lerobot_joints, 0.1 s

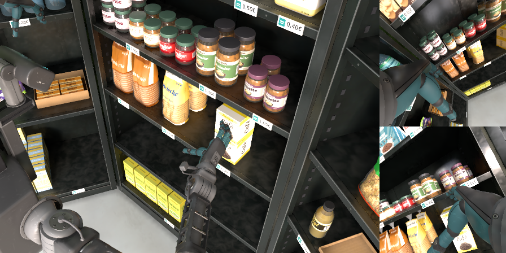R joints 78 90 -84 118 -59 -8 -154, 578 -310 1214, 53 80 -28, 82 -39 42, 96, tips 15 -30 112, 21 124 112, 4 125 113, -13 125 110. L joints 150 64 -102 93 100 -98 29, 457 369 1437, 0 0 -100, -100 0 0, 96, tips 15 12 123, 21 -106 124, 4 -106 125, -13 -107 122. Torso joints 377. Camera -176 -805 2148, 57 42 -70, 60 -80 1
{"right_j1.pos": 78.3, "right_j2.pos": 89.9, "right_j3.pos": -84.5, "right_j4.pos": 118.3, "right_j5.pos": -59.3, "right_j6.pos": -8.4, "right_j7.pos": -153.9, "right_grip.pos": 100, "right_thumb_x.pos": 15.4, "right_thumb_y.pos": -30.4, "right_thumb_z.pos": 112.3, "right_index_x.pos": 21.1, "right_index_y.pos": 124.0, "right_index_z.pos": 112.2, "right_middle_x.pos": 3.8, "right_middle_y.pos": 124.6, "right_middle_z.pos": 113.2, "right_ring_x.pos": -12.6, "right_ring_y.pos": 125.0, "right_ring_z.pos": 109.9, "left_j1.pos": 149.6, "left_j2.pos": 63.6, "left_j3.pos": -101.6, "left_j4.pos": 92.9, "left_j5.pos": 100.4, "left_j6.pos": -98.2, "left_j7.pos": 29.0, "left_grip.pos": 100, "left_thumb_x.pos": 15.0, "left_thumb_y.pos": 12.0, "left_thumb_z.pos": 123.1, "left_index_x.pos": 21.1, "left_index_y.pos": -105.7, "left_index_z.pos": 124.2, "left_middle_x.pos": 4.0, "left_middle_y.pos": -106.2, "left_middle_z.pos": 125.3, "left_ring_x.pos": -12.5, "left_ring_y.pos": -106.9, "left_ring_z.pos": 121.5, "t1.pos": 377.4}

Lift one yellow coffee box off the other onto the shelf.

{"right_j1.pos": 74.1, "right_j2.pos": 88.3, "right_j3.pos": -87.6, "right_j4.pos": 119.2, "right_j5.pos": -55.8, "right_j6.pos": -22.9, "right_j7.pos": -156.0, "right_grip.pos": 100, "right_thumb_x.pos": 15.5, "right_thumb_y.pos": -30.5, "right_thumb_z.pos": 112.2, "right_index_x.pos": 21.1, "right_index_y.pos": 123.9, "right_index_z.pos": 112.9, "right_middle_x.pos": 3.8, "right_middle_y.pos": 124.4, "right_middle_z.pos": 113.8, "right_ring_x.pos": -12.6, "right_ring_y.pos": 125.0, "right_ring_z.pos": 109.9, "left_j1.pos": 149.6, "left_j2.pos": 63.6, "left_j3.pos": -101.6, "left_j4.pos": 92.8, "left_j5.pos": 100.4, "left_j6.pos": -98.2, "left_j7.pos": 29.0, "left_grip.pos": 100, "left_thumb_x.pos": 15.0, "left_thumb_y.pos": 12.0, "left_thumb_z.pos": 123.1, "left_index_x.pos": 21.1, "left_index_y.pos": -105.7, "left_index_z.pos": 124.2, "left_middle_x.pos": 4.0, "left_middle_y.pos": -106.2, "left_middle_z.pos": 125.3, "left_ring_x.pos": -12.5, "left_ring_y.pos": -106.9, "left_ring_z.pos": 121.5, "t1.pos": 377.4}
